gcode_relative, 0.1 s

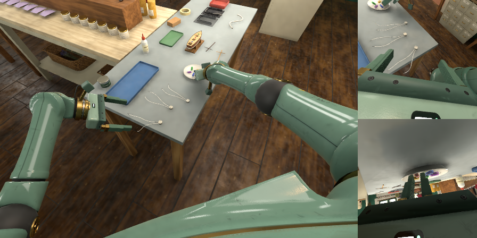R 731 -325 21, 77 0 -63, 0 100 0, 16. L 505 60 115, 0 -84 -55, -100 0 -1, 110. Camera 125 -21 587, 53 -17 -83, -30 -95 0

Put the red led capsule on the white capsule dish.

T1 G91 G1 X0.2 Y-0.1 Z0.6 A0.0 B0.0 C0.0 S23.6
